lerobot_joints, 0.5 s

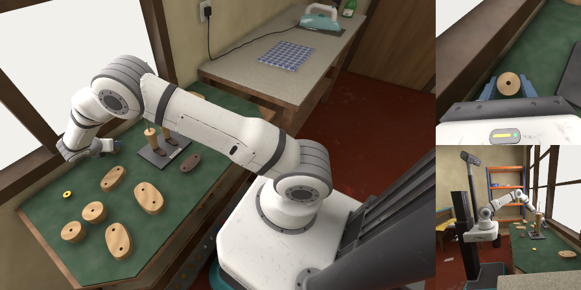R joints -22 61 77 -63 51 -58, 749 111 808, 41 -58 -70, -81 -58 0, 49. Torso joints 481. Base. Camera 48 319 1443, 40 -53 -75, -81 -58 -2
{"j1.pos": -21.9, "j2.pos": 60.5, "j3.pos": 77.3, "j4.pos": -63.2, "j5.pos": 50.7, "j6.pos": -57.6, "grip.pos": 45, "t1.pos": 480.8, "forward.pos": 0.0, "left.pos": 0.0, "turn_left.pos": 0.0}

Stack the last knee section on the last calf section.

{"j1.pos": -21.8, "j2.pos": 57.5, "j3.pos": 78.9, "j4.pos": -62.1, "j5.pos": 51.2, "j6.pos": -59.0, "grip.pos": 35, "t1.pos": 480.8, "forward.pos": 0.0, "left.pos": 0.0, "turn_left.pos": 0.0}
